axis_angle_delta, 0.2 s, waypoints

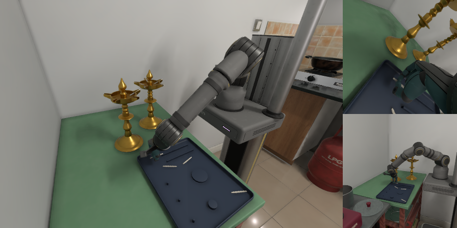R 492 59 21, 0 0 -100, -8 -100 0, 0, tips 15 32 90, 16 45 91, 6 37 54. Base. Camera 664 483 467, -44 -76 -48, -88 48 4

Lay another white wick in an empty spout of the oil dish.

position: 0.4 0.1 2.1; rotation: 0.74 0.67 -0.02 0.2; thumb: 0.0 0.2 -0.1; index: 0.0 -0.2 -0.1; middle: 0.0 0.0 0.0
base: 0.0 0.0 0.0
